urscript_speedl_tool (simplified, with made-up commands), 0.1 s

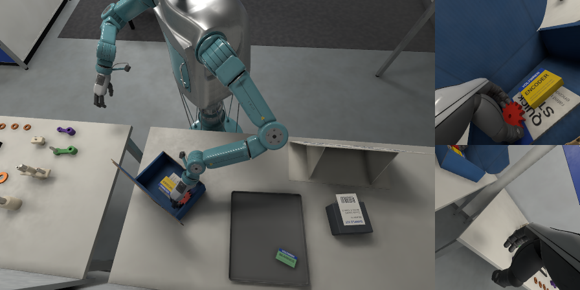R -552 834 659, -25 97 4, -32 -5 -95, 52, tips 15 13 124, 22 80 125, 4 80 126. L -190 943 229, -1 100 -2, 64 2 77, 48, tips 15 -11 124, 21 -74 125, 5 -75 126. Base. Camera 1791, -4 90 44, 100 5 0

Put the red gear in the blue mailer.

right: speedl(in_tool([0.000, 0.000, 0.000, 0.00, 0.00, 0.00]), a=5)
right: rq_move(116)
right: set_thumb([0.000, 0.000, 0.000])
right: set_index([0.000, 0.000, 0.000])
right: set_middle([0.000, 0.000, 0.000])
left: speedl(in_tool([0.000, 0.000, 0.000, 0.00, 0.00, 0.00]), a=5)
left: rq_move(125)
left: set_thumb([-0.001, 0.073, 0.000])
left: set_index([0.000, -0.043, 0.002])
left: set_middle([-0.001, -0.041, 0.000])
set_base([0.000, 0.000, 0.00])
